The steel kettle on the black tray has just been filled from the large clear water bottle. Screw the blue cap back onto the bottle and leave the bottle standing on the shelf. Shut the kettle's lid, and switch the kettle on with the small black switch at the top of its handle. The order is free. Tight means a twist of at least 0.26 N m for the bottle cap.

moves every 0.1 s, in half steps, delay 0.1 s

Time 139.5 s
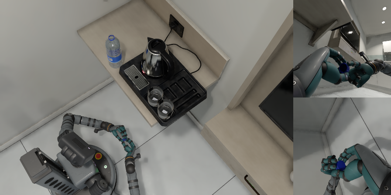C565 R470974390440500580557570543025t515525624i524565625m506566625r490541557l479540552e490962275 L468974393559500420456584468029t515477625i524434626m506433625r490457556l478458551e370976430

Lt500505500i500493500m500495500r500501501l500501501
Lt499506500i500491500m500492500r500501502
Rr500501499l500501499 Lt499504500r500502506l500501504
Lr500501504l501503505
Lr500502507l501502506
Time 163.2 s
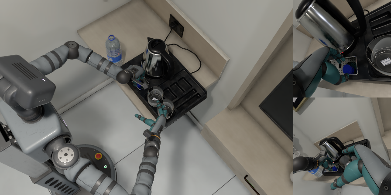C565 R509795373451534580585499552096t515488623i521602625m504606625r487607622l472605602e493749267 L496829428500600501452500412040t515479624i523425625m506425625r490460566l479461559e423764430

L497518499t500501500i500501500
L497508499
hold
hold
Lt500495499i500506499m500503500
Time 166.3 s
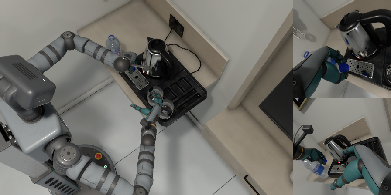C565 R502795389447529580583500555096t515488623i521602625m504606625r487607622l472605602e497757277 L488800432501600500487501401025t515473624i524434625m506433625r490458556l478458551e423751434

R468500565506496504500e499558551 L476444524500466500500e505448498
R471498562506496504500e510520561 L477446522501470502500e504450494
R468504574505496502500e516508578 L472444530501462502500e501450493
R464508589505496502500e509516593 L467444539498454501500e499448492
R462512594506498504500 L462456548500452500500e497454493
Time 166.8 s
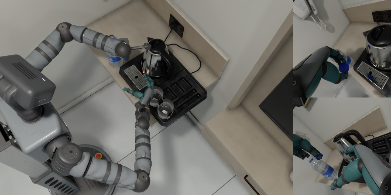C565 R494796409442522579581500559096t515488623i521602625m504606625r487607622l472605602e499770294 L482783440500600501523501403025t515473624i524434625m506433625r490458556l478458551e423736434

R461516593506498504500 L460470553500452500500e497462493
R464520589504496505500 L462480557500454500500e499470492
R465520588504496505500 L462486557500456500500e501480493
R470520579503498503500 L462492552500460500500e502486495
R472514570505498502500 L465496549500466500500e501488493
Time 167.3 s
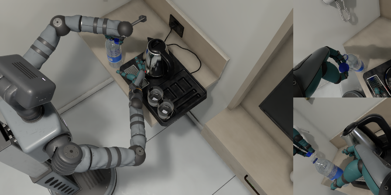C565 R484800436438515577578500563096t515488623i521602625m504606625r487607622l472605602e494779319 L472775455500600500563500423025t515473624i524434625m506433625r490458556l478458551e421725433

R480510548 L468500541502476499500e500490496
R486506528 L472502530503484501500
R493502510500500500500 L480502518501490502500
L487502510
L493500503500498500500
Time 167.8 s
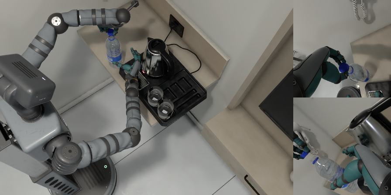C565 R479803448437512576577499564096t515488623i521602625m504606625r487607622l472605602e490776334 L464775466500600500579500438025t515473624i524434625m506433625r490458556l478458551e419723433

hold
L498500496
hold
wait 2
R498496495
R498496490 L499500492
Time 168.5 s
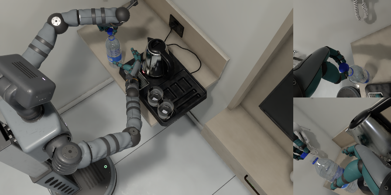C565 R479803448437512576577499564096t515488623i521602625m504606625r487607622l472605602e490776334 L464776467500600500579500439025t515473624i524434625m506433625r490458556l478458551e419724434

hold
hold
hold
R489500505 L498498496
R481504515
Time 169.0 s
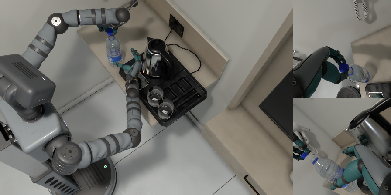C565 R479803448437512576577499564096t515488623i521602625m504606625r487607622l472605602e490776333 L464776467500600500579500439025t515473624i524434625m506433625r490458556l478458551e419724434

R468510532
R458514543t500503501i500499500m500497500r500497500l500498501 Li498509498m501507498r500499500
R453514548t500504501m500499500r500496500l500497502
R456514544t500514503i500495501m500496500
R463508539t500503501i500505499m501500500
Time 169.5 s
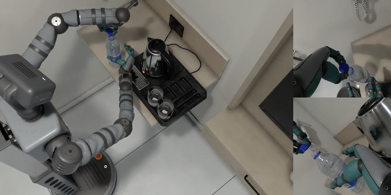C565 R470807459436512576577499564095t515491624i521598627m504605625r487604622l472603603e481778345 L464776467500600500579500439025t515473624i523434625m507433625r490457556l478458551e419724434

R469504529t500499500i500506499m500498500
R478498519
R485498511t500497499e471502518
Rm500499500e481504511
R496498495
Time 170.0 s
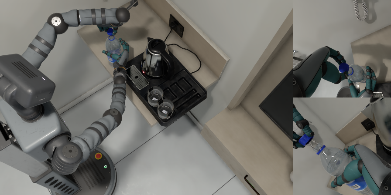C565 R464808467437512576577499564095t515492624i521602625m504603625r487603622l472602604e470778355 L464776467500600500579500439025t515473624i523434625m507433625r490457556l478458551e419724434

hold
Rt500504500i500496500m500498500r500498500l500498501
Rt500510500i500491500m500492500r500492500l500494503
Rt500513500i500487500m500488500r500489500l500491504
Rt500513500i500488500m500488500r500489500
Rt500505500i500488500m500488500r500489500l501491503
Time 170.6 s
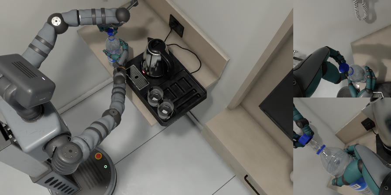C565 R463808467437512576577499564084t515498624i521596625m504598625r487598622l472598606e469778355 L464776467500600500579500439025t515473624i523434625m507433625r490457556l478458551e419724434

Rt500499500i500493500m500488500r500488500l501490502
Rt500505500i500499500m500501500r500494500l500494501
Rt501520500i500497500m500501499r500500499
Rt502535497i500491500m500499499r500499500
Rt502541494i500484499m500492499r500497500l500498500
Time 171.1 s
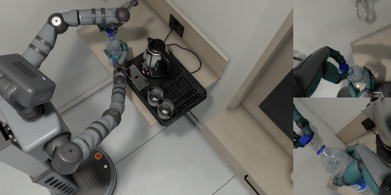C565 R463808467437512576577499564070t515502624i521586625m504588625r487587622l472586609e469778355 L464776467500600500579500439025t515473624i523434625m507433625r490457556l478458551e419724434

Rt502537494m500491499l501496501
Rt501535494i499481499m500489499l501495501
Rr501495500l501495501
hold
Rr501495500
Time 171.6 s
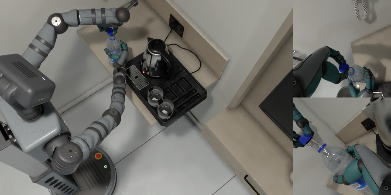C565 R463808467437512576577499564064t516507624i521586625m504587625r487588622l472587609e469778355 L464776467500600500579500439025t515473624i523434625m507433625r490457556l478458551e419724434

hold
hold
R499496492
hold
R499496492
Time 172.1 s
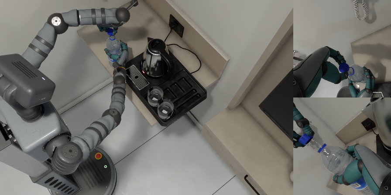C565 R463808467437512576577499564064t516507624i521586625m504587625r488588622l472586609e469778355 L464776467500600500579500439025t515473624i523434625m507433625r490457556l478458551e419724434

Rt500535494r500495500
hold
hold
L499504494t502481495i499511497m499510497
L502508490t502480494m499510496
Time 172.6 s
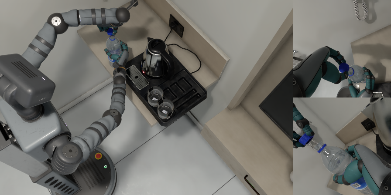C565 R463808467437512576577499564064t516507624i520586625m504587625r487588622l472586609e470778354 L464776467500600500579500439025t515473624i523434625m507433625r490457556l478458551e419724434

L504514489
L504516489
L503512492
L500508496
L498504496
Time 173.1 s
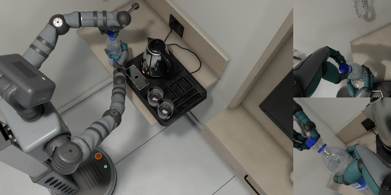C565 R463808467437512576577499564064t516507624i520586625m504587625r487588622l472586609e470778354 L465779465500600500579500439024t515473624i524434625m506434625r490457556l478458551e420725434

hold
Rt499535494m501491499l502496501
hold
L498500496
L498502496
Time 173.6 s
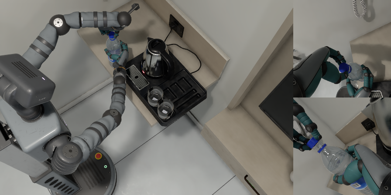C565 R463808467437512576577499564064t515507624i520586625m504587625r487588622l473586609e470778354 L465780465500600500579500439024t515473624i524434625m506434625r490457556l478458551e420726434

Rl501497501 L498506496
L498510495
L498514495
L498516496
L501516497
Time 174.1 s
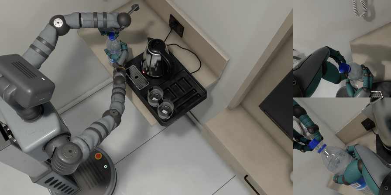C565 R463808467437512576577499564064t515507624i521586625m504587625r487588622l473587609e470778354 L465781465500600500579500439024t515474624i524435625m506434624r490457556l478458551e420726434

L501516497t503478493m500507498
L500514496
hold
hold
L500510496
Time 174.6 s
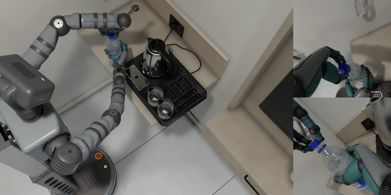C565 R463808467437512576577499564064t515507624i521586625m504587625r487588622l473587609e469778355 L465782465500600501579501439024t515474624i524435625m506435623r490457556l478458551e420727434

L498506496
L499506498499504498500
L499506498499508498500
L498504496500512500500
L498506496500514500500
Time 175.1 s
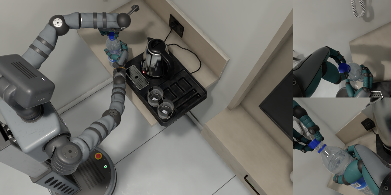C565 R463808467437512576577499564064t515507624i520586625m504587625r487588622l473587609e469778355 L465781466500600501578500438024t515474624i524435625m506435624r490457556l478458551e419726434

L498508496498514501500
L498508496498514501500
L498510496499512498500
L498512496499510498500t500478493m500507499
hold
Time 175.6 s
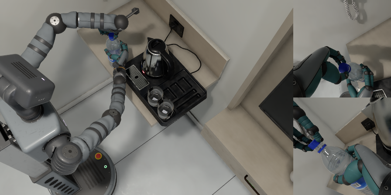C565 R463808467437512576577499564064t515507624i520586625m504587625r487588622l473587609e469778355 L465782465500600501569500428024t516474624i524435625m506435624r490457556l478458551e416725436

hold
L498498496500502500500t502480494i498512496m500509497
hold
L498498496500506500500t502476492i498514495m500511496
L498500496500532500500t503470489i497516494m500513495e484490507
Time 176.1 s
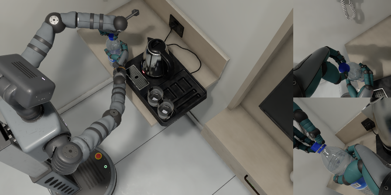C565 R463808467437513576577499564064t515507624i520585625m504586625r487588622l473587609e470778354 L465783465500600500567500426024t515473624i524434625m506433625r490457556l478458551e416726436

L498502496500564500500t503469489i497517494m500514495
L498502496500586500500t503469488
L498500496500598500500e420494527
L500500496500602500500
L499502494500602500500
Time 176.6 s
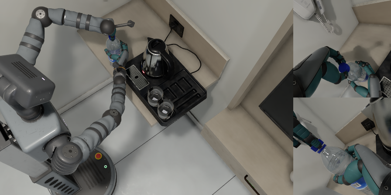C565 R463808467437513577577499564064t515507624i521585625m504587625r487588622l473587609e470778355 L465783465500600500510500401024t515473624i523434625m507434625r490457556l478458551e401723442

L499502494500604500500e411522516
L498502495500602500500
L498502496500592500500
L498502496499582498500
Rt501535494i500483499m499491499l500497501 L498500496499576498500
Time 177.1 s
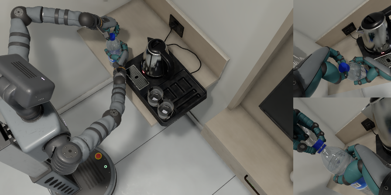C565 R463808467437513576577499564064t515507624i521585625m504586625r487588622l473587609e470778354 L465783465499600500430500428024t515473624i523434625m507433625r490457556l478458551e379728446

L498500496500572500500
L498500496500572500500
L498500495500574500500e523530507
L498500495500578500500e539544509
L498500496500582500500e558546507
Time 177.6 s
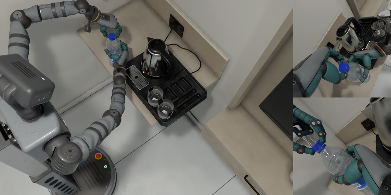C565 R463808467437513577577499564064t515507624i521585625m503586625r487588622l472587610e470778354 L465783465500600500400500499024t515473624i523434625m507433625r490457556l478458551e377735447

L498502495500584500500
L498502495502582499500
L498500495503574501500
L498500495501554502500
L498500496501540502500
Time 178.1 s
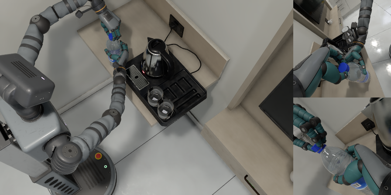C565 R464808467437513577577499564064t515507624i521585625m503586625r487588622l472587610e470778354 L464784465501600500427500568024t514473624i523434625m507433625r490457556l478458551e396741447

L498502496503534501500
L498500495503532501500t504472490i499515494m499513495
L498500495503524501500t501487497i499507498m500506498
Lt499500500i499500500m500499500
L495500494t499501500i499499500
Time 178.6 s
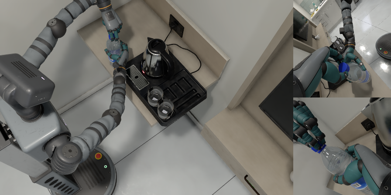C565 R464808467437513577577499564064t515507624i521585625m503586625r487588622l472587610e470778354 L465784465501600499452501588024t515473624i524434625m506434625r490457556l478458551e413740440

Lt499501500i500498500m500498500
Lt500501500i500498500m500498500
Lt500503499i500496500m500496500
Lt500508500i500492500m500492500r500500503l501502502
Rt502535494i500483498m501492499l501498500 Lt500507500i500493500m500494500r500501504l501503503
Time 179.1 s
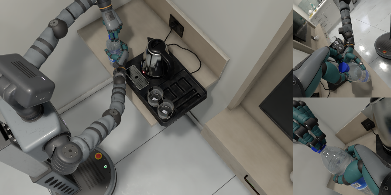C565 R464808467437513577577499564064t515507624i521585626m503586625r487588622l472587610e469778355 L465784466501600500453500588030t515476624i523431625m507430625r490457556l478458551e414740440

Lt500504500i501496500r500503505l501502506
Lr500502506l500501503
Rl500497501 L497498493501490502500l500500502
L497498493500476500500r500500504l500500502
L494500492500468500500e438504524
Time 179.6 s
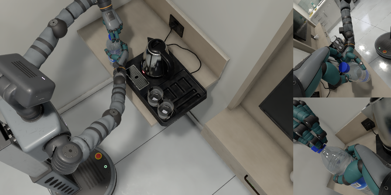C565 R464808467437513576577499564064t515507624i521585625m504586625r487588622l473588609e470778355 L465784466500600500450500587042t515482624i524425625m507424625r490460563l478461556e412740441

L494500492500466500500
L499498492499456498500r500500501l501500502
L499498494501438497500
L498498495500424500500
L499496494500418500500e429490504
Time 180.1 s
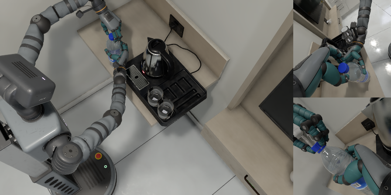C565 R464808467437513576577499564064t515507624i521585625m504586625r487588622l473588609e470778354 L465784465500600500423500564042t515482624i524425625m507424625r490460566l479461559e391741447

L502498495500416500500
L502498495499418498500
L500498496499422498500
L500496496499424498500
L500498496500422500500
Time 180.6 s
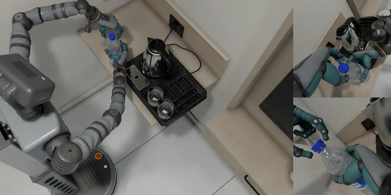C565 R463808467437513576577499564064t515507624i521585625m504586625r487588622l473588609e470778354 L465784465500600500401500485042t515482624i524425625m507424625r490460566l479461559e376738447

L500498496500420500500
L501498497500414500500
L501498497500408500500
L501498497500406500500
L501498497500404500500
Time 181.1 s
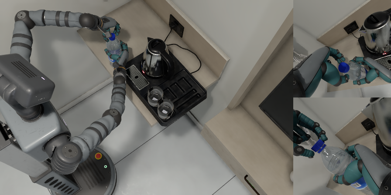C565 R463808467437513576577499564064t515507624i521585625m504586625r487588622l473588609e470778354 L465784465500600500442500419042t515482624i524425625m507424625r490460566l479461559e382735447

L499498498500404500500e588486486
L499500498500406500500
L499498498500406500500e590496475
L498500496500406500500e586492467
L498500495501416502500e579484462
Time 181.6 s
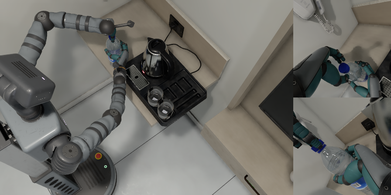C565 R463808467437513576577499564064t515507624i521585625m504586625r487588622l473588609e470778354 L465783466501600500529500404042t515482624i524425625m507424625r490460566l479461559e404732443

L498498496500430500500t500498501i500503500m500503500e567486463
L498496496500460500500t500496501i500505500m500505500
L498496496500488500500
Lt500495500i500505500m500505500
L498500496t500494500i500505500m500505500
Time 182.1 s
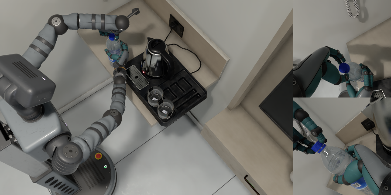C565 R464808467437513576577499564064t515507624i521585625m504586625r487588622l473588609e470778354 L465783465500600500572500431035t515479625i524429625m507429625r490460566l479461559e417729437

Li500505500m500505500
Lt500495500i500505500m500505500
Lt501494498i499502499m500503499
Lt502481495i498507498m499508497r500500498l500499498
Lt503470489i498513496m499513494r500500497l500500497
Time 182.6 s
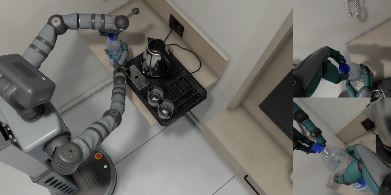C565 R464808467437513576577499564064t515507624i521585625m504586625r487588622l473588609e470778354 L465783466500600500572500431027t515475625i524434626m507433626r490460566l479461559e417729437

hold
Lt502478493i499510497m500511496r500500497l501500498
Lr500500497l501499498
Lt501479493l501499498
Rt503535494m499492499r501495500l501498500 Lr500500497l500500498
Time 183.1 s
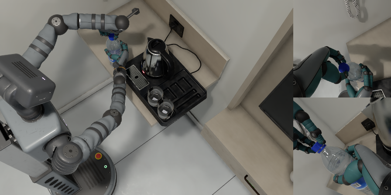C565 R463808467437513576577499564064t515507624i521585625m504586625r487588622l473588609e470778354 L465783466500600500572500431024t515473624i524434625m506433625r490460563l479461556e417729437

L498498496500504500500l500500498
L498498496500530500500
Ri499483499l500497501 L498498496500560500500r500499497l500499498
L496498495500580500500e441484525
L498498495500590500500
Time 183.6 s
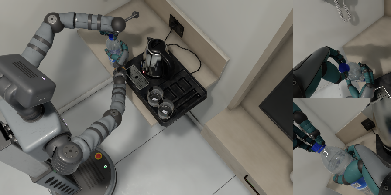C565 R463808467437513576577499564064t515507624i521585625m503586625r488588622l473588609e470778354 L465783466500600500554500416024t515473624i524434625m506433625r490460559l479460553e411728439

L498498495500594500500t501477492i498510497m499512495r500499499l500499499
L498500495500596500500t501474491i498512497m499513495
L498500495500598500500t501471489i498514496m499515494r499499499e417510516
L498498495500596500500t501470488i498515495r499499499
L498500496500592500500t501471489
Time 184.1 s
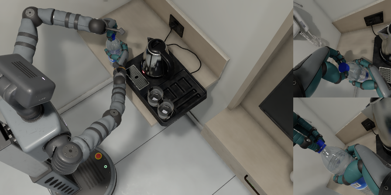C565 R463808467437513576577498564064t515507624i521585625m503586625r488588622l473587609e470778354 L465784465500600500467500406024t516472624i524434625m506433625r490458557l478458551e389728446

L498500496499588498500m500516493r500499499
L497498497499582498500
L497498497500576500500
L498498496500574500500
L498500496500574500500
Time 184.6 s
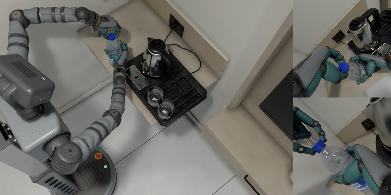C565 R463808467437513576577498564064t515507624i521585625m503586625r488588622l473587609e470778354 L465784465500600500411500454024t516472624i524434625m505433625r490457556l478458551e375734447

L497500497500572500500e526508504
L498498496498568501500t500471489
L498498496498562501500
L498498496499554498500t500472489m500515494r500499500
L498498496500548500500t499473490i498513496
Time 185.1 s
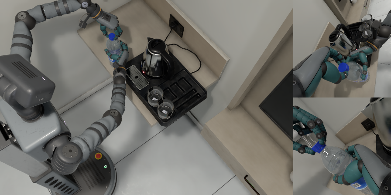C565 R464808467437513577577498564064t515507624i521585625m503586625r488588622l473587609e470778354 L464784465500600500403500524023t516472624i524434625m505433625r490457556l478458551e381737447

L498498495500540500500t499471489i498515496
L498498495500534500500t498471489i498515495
L496498495503530501500i498516495
L496498495503528501500t496472489
L496498495501526502500
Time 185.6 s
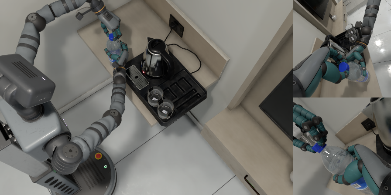C565 R463809467437513577577498564062t516508624i520584625m503585625r488587622l473587609e470779354 L465784465501600500418500557023t518472624i523433625m505434625r490457556l478458551e391739447

L497498497501524502500
L496498495501522502500
Rt502534494i500485499m501494500r499495500 L496498495501520502500t494472489
L496498495501516502500
L495498494502510499500t492472489
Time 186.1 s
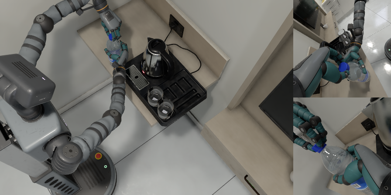C565 R463809467437513577577498563062t516508624i520584625m503585625r488587622l473587609e470779354 L465784465500600500432500573023t519472624i523433625m505434625r490457556l478458551e399739446

hold
L493498494501504502500t491472488
hold
Lt490472488
hold
